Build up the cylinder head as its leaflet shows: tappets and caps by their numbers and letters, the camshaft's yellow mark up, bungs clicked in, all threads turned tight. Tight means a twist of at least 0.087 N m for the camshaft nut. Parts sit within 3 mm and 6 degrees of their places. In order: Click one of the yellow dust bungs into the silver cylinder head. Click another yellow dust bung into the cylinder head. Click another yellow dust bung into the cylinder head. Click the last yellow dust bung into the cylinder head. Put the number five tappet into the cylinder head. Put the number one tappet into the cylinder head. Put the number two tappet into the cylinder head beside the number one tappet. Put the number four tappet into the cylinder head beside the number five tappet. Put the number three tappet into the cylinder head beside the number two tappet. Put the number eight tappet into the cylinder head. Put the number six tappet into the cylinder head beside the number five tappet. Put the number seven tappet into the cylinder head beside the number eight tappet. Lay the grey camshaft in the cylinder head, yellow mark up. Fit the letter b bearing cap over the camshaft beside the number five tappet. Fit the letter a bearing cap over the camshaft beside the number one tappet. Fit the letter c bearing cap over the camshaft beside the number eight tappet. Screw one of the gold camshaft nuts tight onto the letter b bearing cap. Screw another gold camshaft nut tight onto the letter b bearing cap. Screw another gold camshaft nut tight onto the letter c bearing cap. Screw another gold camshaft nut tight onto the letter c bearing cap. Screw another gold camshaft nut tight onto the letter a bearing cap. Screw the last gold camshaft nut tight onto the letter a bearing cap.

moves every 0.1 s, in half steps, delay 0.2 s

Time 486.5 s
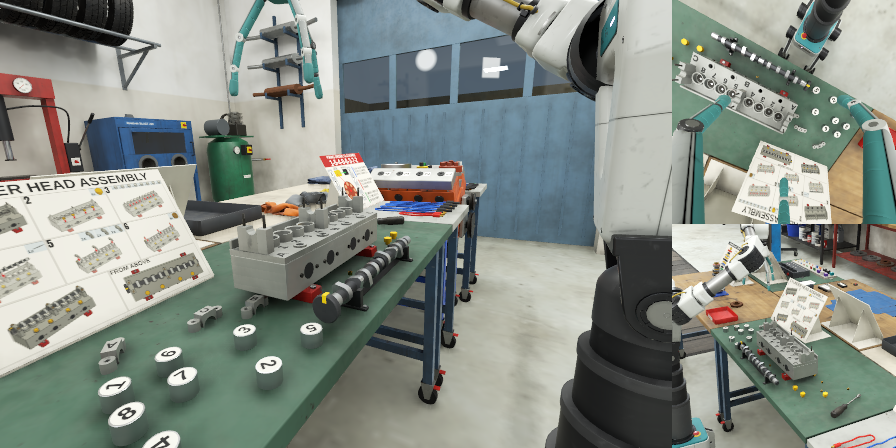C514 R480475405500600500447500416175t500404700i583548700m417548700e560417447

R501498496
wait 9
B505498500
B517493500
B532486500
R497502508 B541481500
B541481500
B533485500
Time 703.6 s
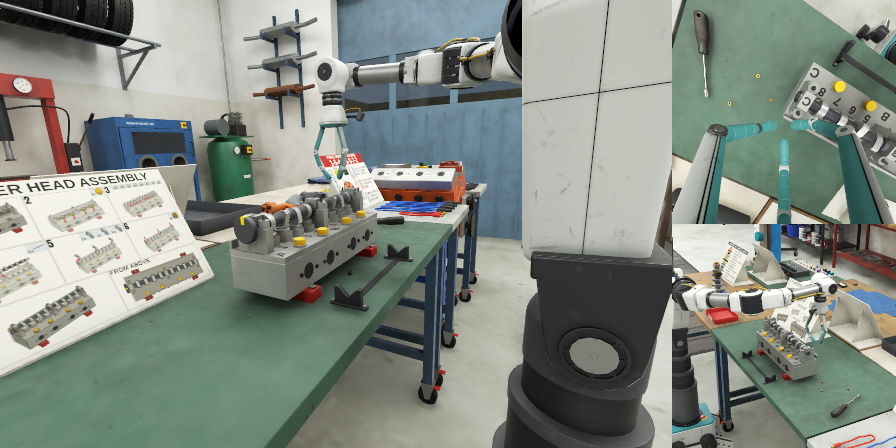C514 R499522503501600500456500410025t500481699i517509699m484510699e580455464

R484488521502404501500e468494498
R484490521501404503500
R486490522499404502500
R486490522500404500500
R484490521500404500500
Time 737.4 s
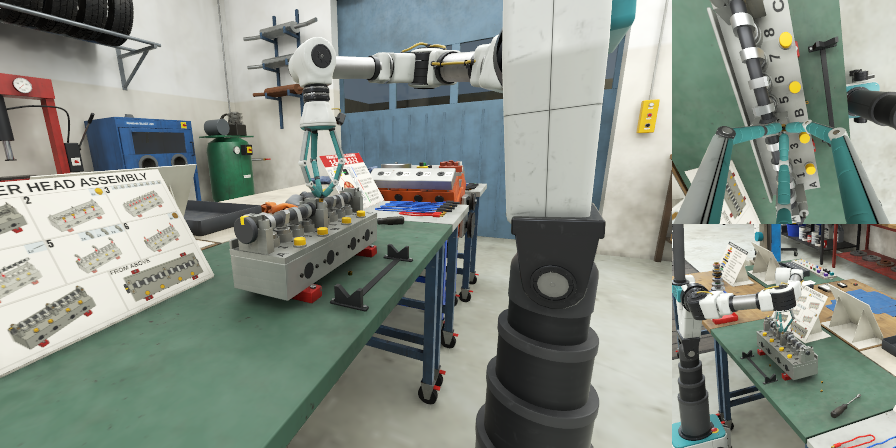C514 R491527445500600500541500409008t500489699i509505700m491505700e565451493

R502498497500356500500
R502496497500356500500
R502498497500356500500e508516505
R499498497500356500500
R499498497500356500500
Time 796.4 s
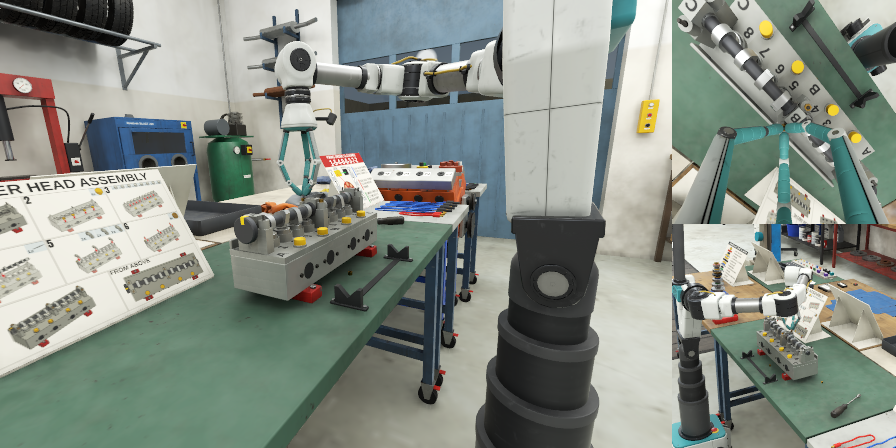C514 R479527452500600500491500400004t500492699i508504700m493504700e558459492

R501498496502350501500e500504500
R499498497500350500500
R499498497500350500500
R499498497500350500500
R499498497502350501500
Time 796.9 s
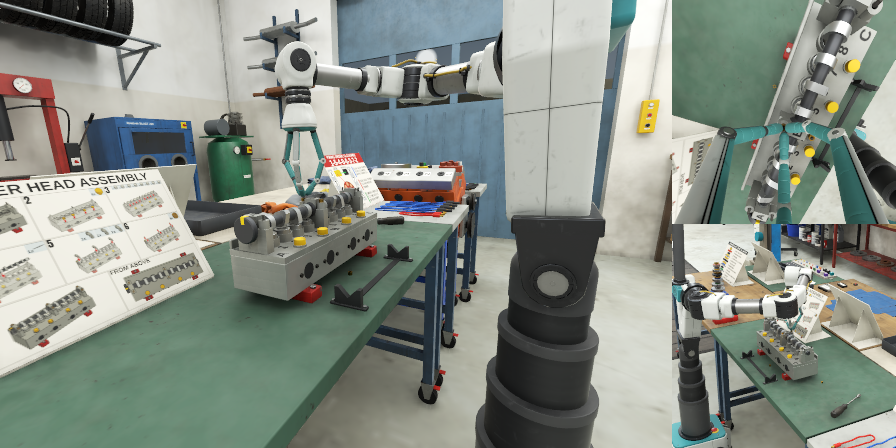C514 R479527452500600500585500447005t500491699i508504700m492505700e558461492

R501498498502352501500e502506501
R502498497502352501500
R502498497500350500500
R502498497500350500500e502506501
R501498498500350500500
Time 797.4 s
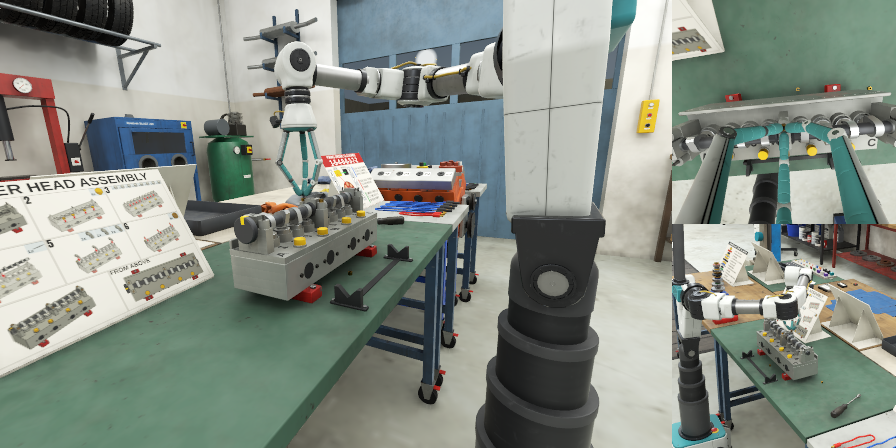C514 R479527452500600500585500552005t500491699i508504700m492505700e558462492

R499498497500350500500
R499498497500350500500e500506500
R501498496500350500500
R502498497500350500500
R502500497500350500500
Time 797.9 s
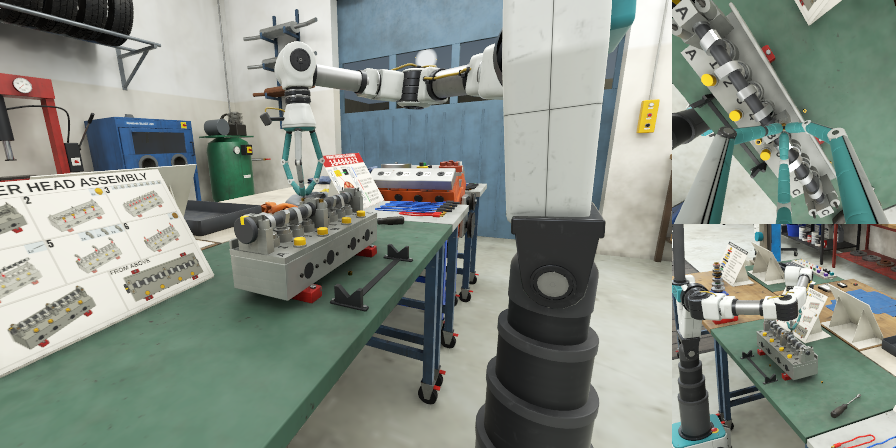C514 R479527452500600500491500600005t500491699i508504700m492505700e558463492

R501504498500352500500e502506501
R499510497500360500500
R499514497500400500500
R499514497500446500500
hold
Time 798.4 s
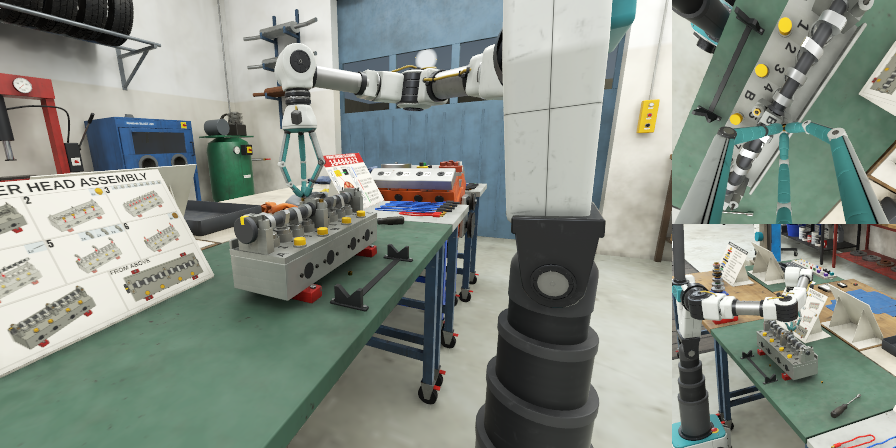C514 R479528452500600500407500538005t500491699i508504700m492505700e558464492

Rt500499501
hold
Rt500498501
hold
R501510498t500500501i497499500m503498500
R501512498t500503501i495498500m505497500
R501516498i495497500
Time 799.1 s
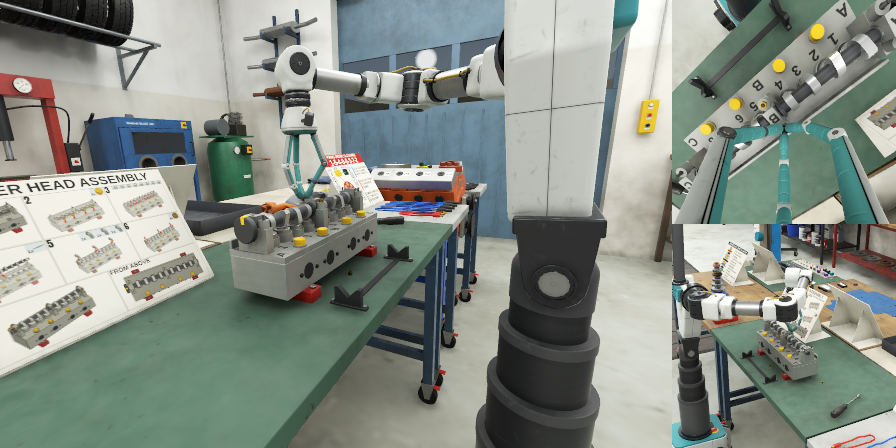C514 R479529451501600499401501514005t500492699i508504700m492505700e557465492

Rt500504501m505497500
R498518499502508501500t500505500i499499499m502499499
R498518499500540500500t500507497i489493495m512493495
R498518499500578500500t500518491i475485486m526485486
R501516498501606498500t500529485i461478476m539477476
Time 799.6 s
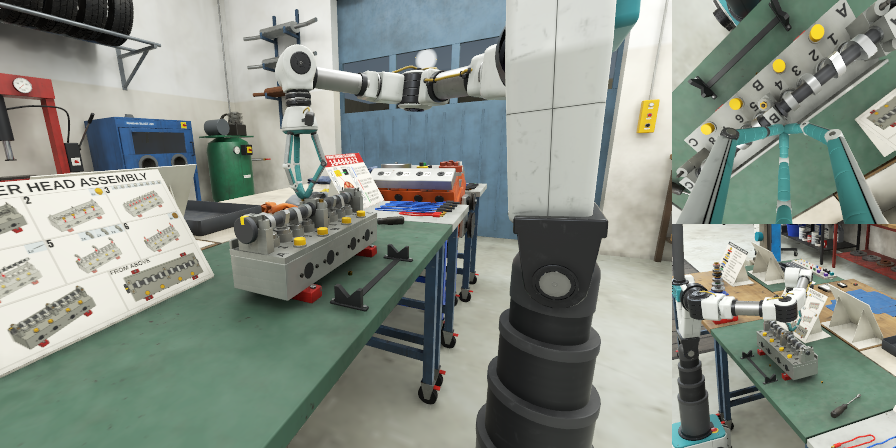C514 R479529451500600500401500515000t500494700i505503700m494504701e557465492

R504516498501616498500t500532483i457477472m543476472e508500503
R504516498501618498500
R504516498498620499500
R504514498498620499500
R502514497498620499500
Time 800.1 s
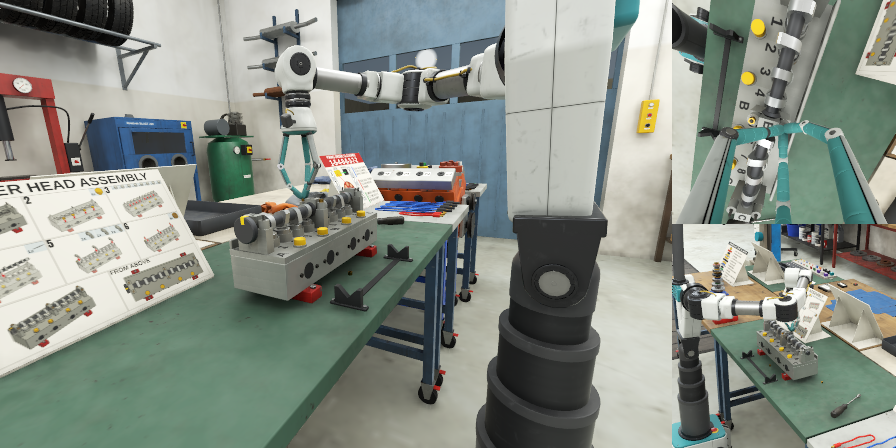C514 R479529452499600500433499574000t500495698i505501699m494502699e558464492

R502514497499620497500
R502514497499620497500
R502514497498620499500e508502503
R502514497500620500500
R502514497500620500500
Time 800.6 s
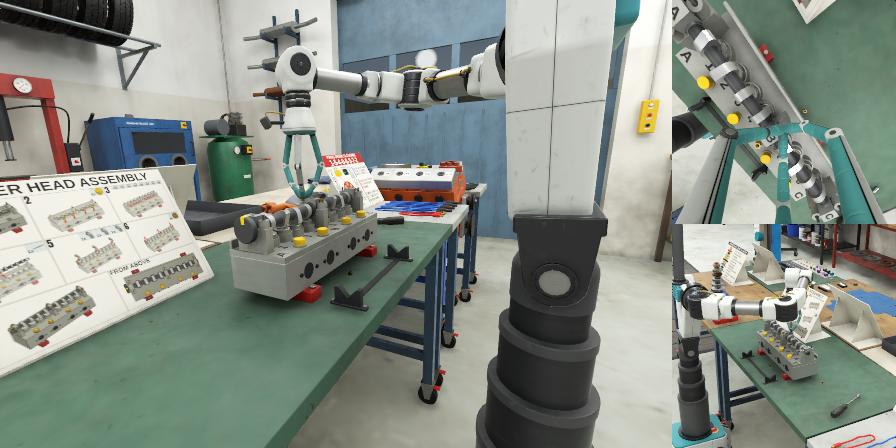C514 R479529452500600500514500599000t500495698i505501699m494502699e558465492

R502514497501614498500
R502514497498582499500
hold
hold
hold
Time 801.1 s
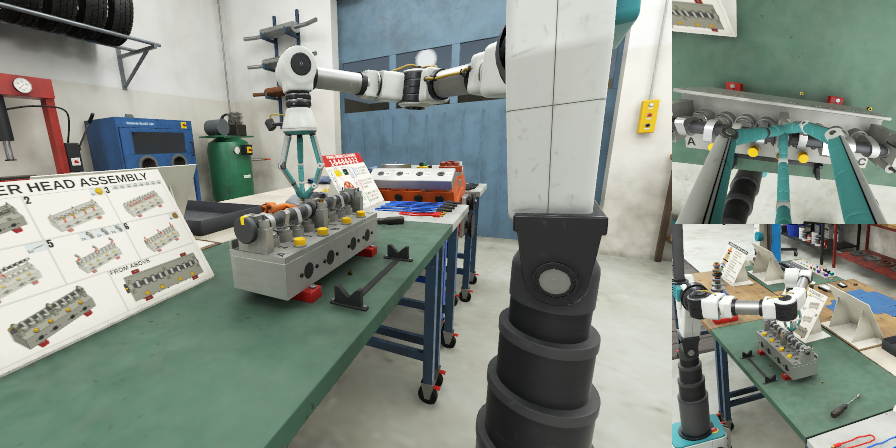C514 R479529452500600500581500558000t500495698i505501699m495502699e558464492

R501514496501502498500
hold
hold
R502514497500532500500
R502514497500560500500
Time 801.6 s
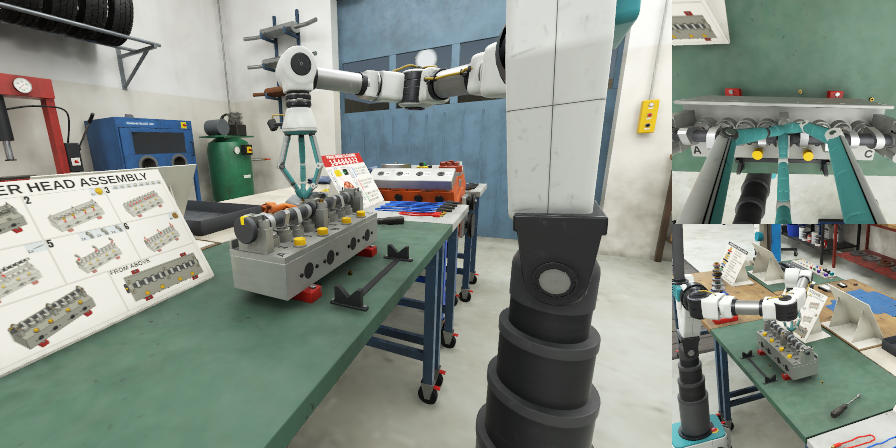C514 R479529452500600500585500553000t500495698i505501699m495502699e558464492

R502514497498582499500
R502514497498588499500e503504502
R499514497498590499500e503502502
R501514496500592500500e503502502
R499514497500592500500e502504501
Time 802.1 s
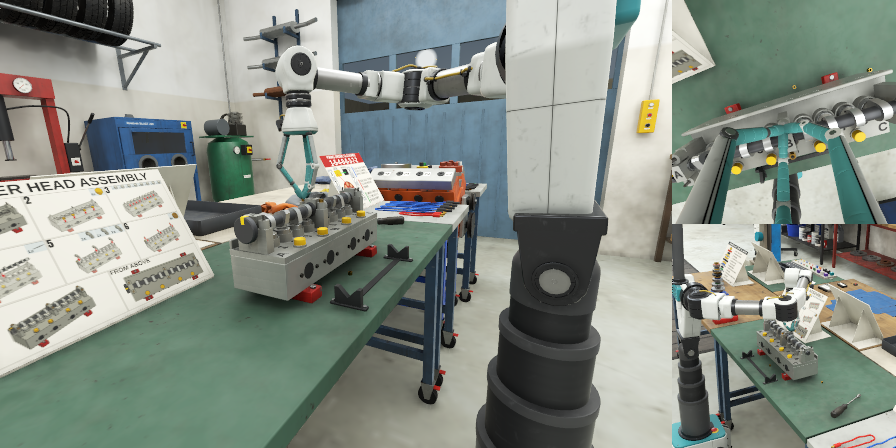C514 R479529452500600500599501517000t500495698i505501699m495502699e558464492

R501514498500590500500e508502503
R501514498500590500500
R501514498500586500500
R501514498501562498500
R501514498499534497500
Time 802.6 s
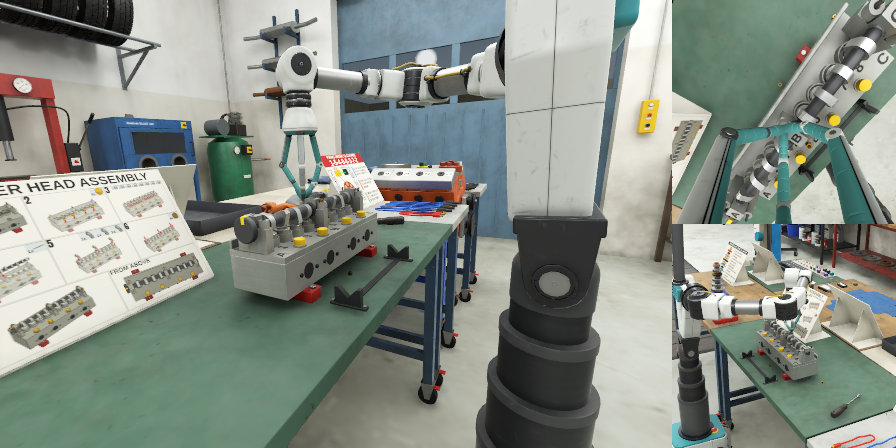C514 R479529452499600500589501454000t500495698i506501699m495502699e558463492

hold
hold
R501514498500504500500
hold
hold
R501512498t500531484i456478473m542476473
